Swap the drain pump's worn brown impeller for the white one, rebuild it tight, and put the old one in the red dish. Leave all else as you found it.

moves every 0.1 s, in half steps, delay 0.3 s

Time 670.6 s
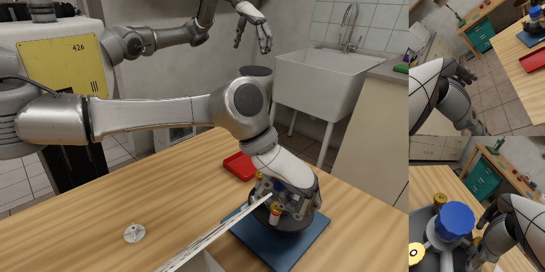C532 R541596325500600500588500452024t515520623i518573624m507547580r489543571e429545324 L543551471500600500424500565104t509510633i525388635m506387635r489387631e492551552

R501496545t500499500
R519498543
R524500546
R537498519i502490498
R548496484i501491498
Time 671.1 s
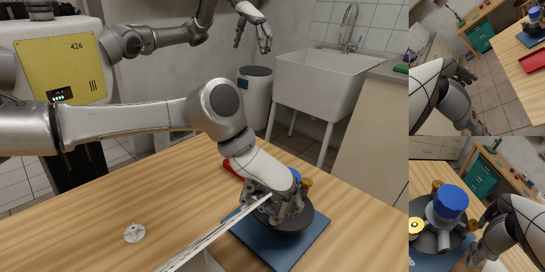C532 R533596326501600499587499451018t516528622i517579625m507547580r489543571e422544317 L543551470500600500424500565104t509510633i525388635m506387635r489387631e492551552

R527496464i500498500
R494500460i500501500
R475498452
R472498447t501505499e480494476
R474498473t502510498e481494479
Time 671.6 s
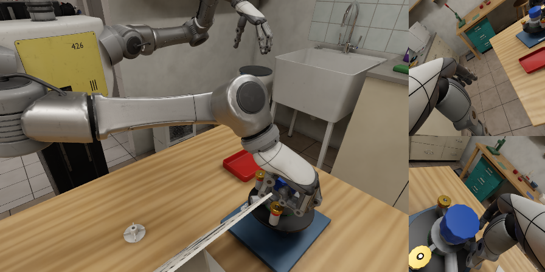C532 R543596328500600500588501452017t516526622i518572623m507547580r489543571e431545326 L543551471500600500424500565104t509510633i525388635m506387635r489387631e492551553

R473498508e484496481
R479496519t500501500e492500490
R488496511
hold
hold
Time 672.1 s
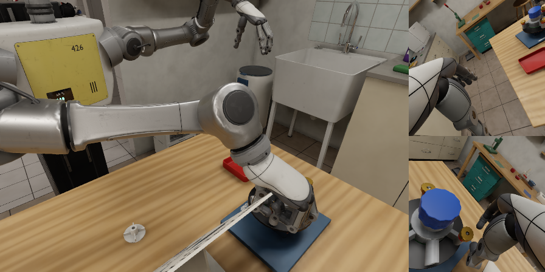C532 R537596321500600500588500452015t516529621i518573623m507547580r489543571e424544319 L543551470500600500424500565104t509510633i525388635m506387635r489387631e492551552

Rt500499500
hold
R486498503
R471498506
R475498516
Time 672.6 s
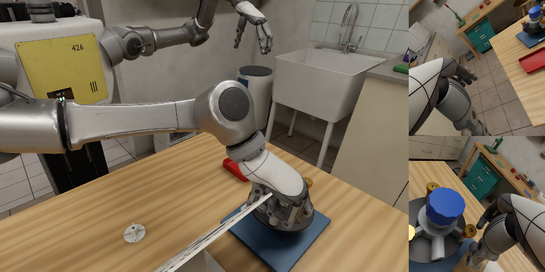C532 R536596323500600500588500452016t516528622i518573623m507547580r489543571e424544319 L543551470500600500424500565104t509510633i525388635m506387635r489387631e492551552

R500498527
R518498537
R521498549
R528500537i501493499
R547498500i502489498
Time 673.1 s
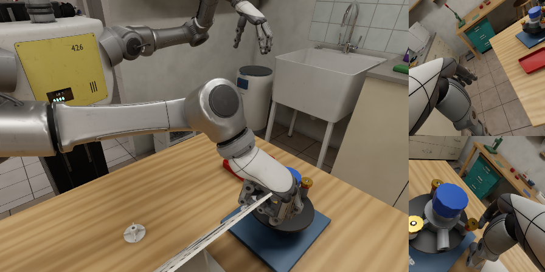C532 R532596325500600500588499452018t516528622i517576624m507547580r489543571e422544317 L543551470500600500424500565104t509510633i525388635m506387635r489387631e492551552

R541496471
R508498461i499500500
R481498459i499502500e486498483
R474498446e481496478
R465500458t501508499i500501500
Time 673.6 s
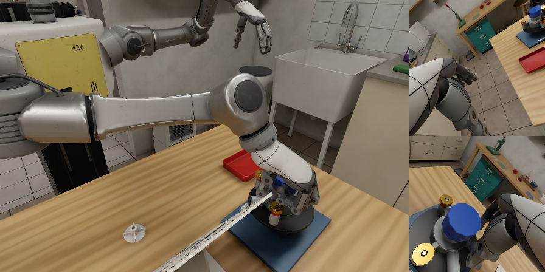C532 R542596329499600500588501452016t516527622i518572623m507547580r489543571e431545326 L543551471500600500424500565104t509510633i525388635m506387635r489387631e492551552

R447500499t502510499
R452498533t501503500
R485494542
R513496542t500498500
R520500547
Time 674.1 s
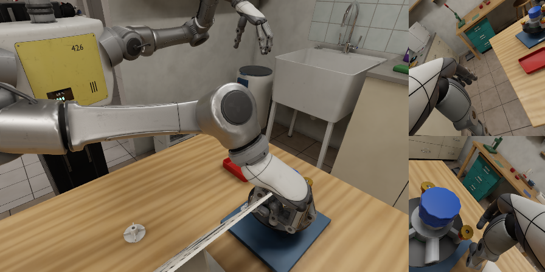C532 R535597321500600500588500452016t516528622i517574623m507547580r489543571e423545318 L543551470500600500424500565104t509510633i525388635m506387635r489387631e492551552

R528500535t500499500i501492498
R545496501i502489498
R541494471
R509498463i500500501e512498510
R483498459e488496484
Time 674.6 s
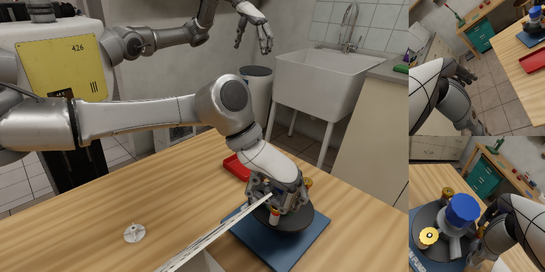C532 R537597331500600500588500452018t516528622i517577624m507547580r489543571e426545321 L543551470500600500424500565104t509510633i525388635m506387635r489387631e492551552

R474498446
R465498458t502508500i500501500
R447502499t502510499
R452500533t501503500
R485496544t500499500
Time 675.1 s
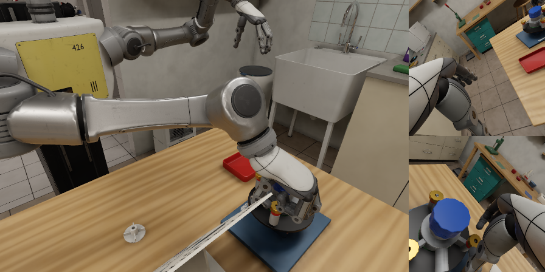C532 R540596323500600500588500452023t515521623i518573624m507547580r489543571e428544323 L543551471500600500424500565104t509510633i525388635m506387635r489387631e492551552

R513496542
R520498547
R528498535i501492498
R545496501i502489497e545496550 Le502494500
R541496471
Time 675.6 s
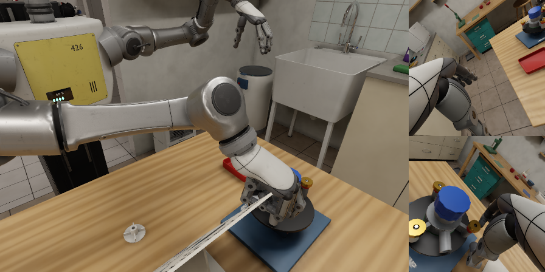C532 R534596326501600499587499451019t516528622i516581625m507547580r489543571e423545318 L543551470500600500424500565104t509510633i525388635m506387635r489387631e492551552

R509498463i500499500
R483500459i499502501
R474498446
R465500460t502508499
R447500503t502509498
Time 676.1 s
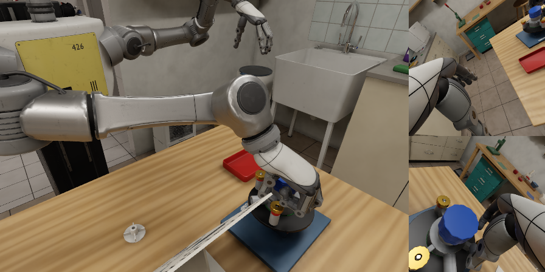C532 R542596328500600500588500453018t515525623i518572623m507547580r489543571e430544326 L543551471500600500424500565104t509510633i525388635m506387635r489387631e492551552

R452498535t501503499
R485494542t500499500e504494499
R511498541
R518500547
R518500535i502491498
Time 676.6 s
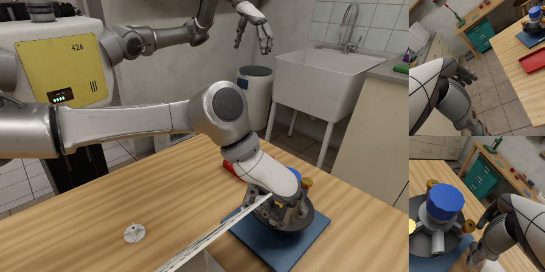C532 R533596324501600500588499452015t516529622i517574624m507547580r489543571e421545316 L543551470500600500424500565104t509510633i525388635m506387635r489387631e492551552

R518498500i502489497
R513496475i501494498
R499496467i499500500
R489498476i499502501
hold
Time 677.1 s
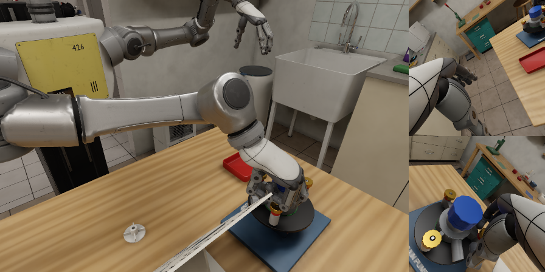C532 R538596331500600500588500452016t516527622i518573623m507547580r489543571e427544322 L543551471500600500424500565104t509510633i525388635m506387635r489387631e492551552

hold
Ri500501500
R498498500t500503500i500497500
Rt501505500i501495500
hold
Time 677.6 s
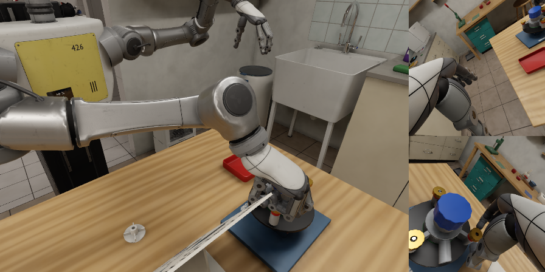C532 R537596326500600500588500452017t516527622i517573623m507547580r489543571e426545321 L543551470500600500424500565104t509510633i525388635m506387635r489387631e492551552

Rt501505500i501495500
Rt500503499i500497499
Rt500507498i501492497m500500498r500500497
Rt501512496i502488494m500500496
Rt501513496i502487494r500500497
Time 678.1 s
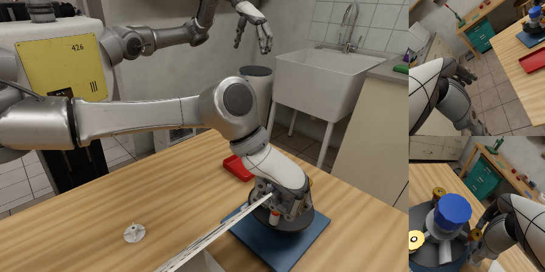C532 R537596326500600500588500452011t516531622i518570624m507547580r489543571e426545321 L543551470500600500424500565104t509510633i525388635m506387635r489387631e492551552

R496496501t501514496i502486494m500500497r500500497
R496494501t501513496i502487495m500500497r500500497
R496492501t501513496m500500497r500500497
R498490500t501513496m500500497r500500497
R498492500t501513496m500500497r500501497
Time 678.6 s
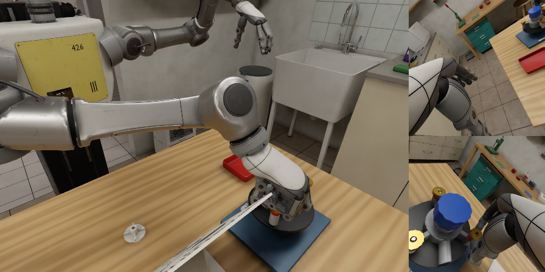C532 R537596326500600500588500452009t517533622i518568623m507547576r489544568e426545321 L543551470500600500424500565104t509510633i525388635m506387635r489387631e492551552

Rt501513496m500500497r500501497
Rt501513496m500500497
Rt501513496m500501498r500501498
Rt501513496m500501498
Rt501513496m500501499r500501499
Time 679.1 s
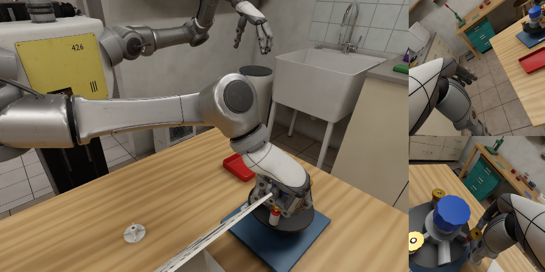C532 R537595326500600500588500452009t517533622i518568623m507547571r489544563e426544321 L543551471500600500424500565104t509510633i525388635m506387635r489387631e492551552

Rt501513496m500501499r499501499
R496486501t501513496
R496466501t501513496
R483460506t501513496
R460472515t501513496e475480477
